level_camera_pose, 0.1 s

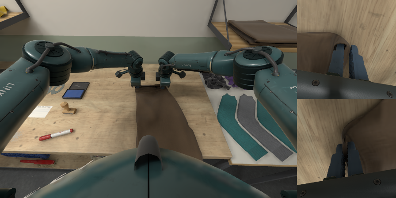R 83 483 524, 1 96 28, 2 28 -96, 7. L -63 480 524, -1 96 27, 1 -27 96, 10. Base. Head 0 49. Camera 1185, 0 75 66, 100 0 0
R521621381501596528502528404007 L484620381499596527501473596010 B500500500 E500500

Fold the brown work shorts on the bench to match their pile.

R521621381501597526502526403006 L484620381499597525501475597006 E501500
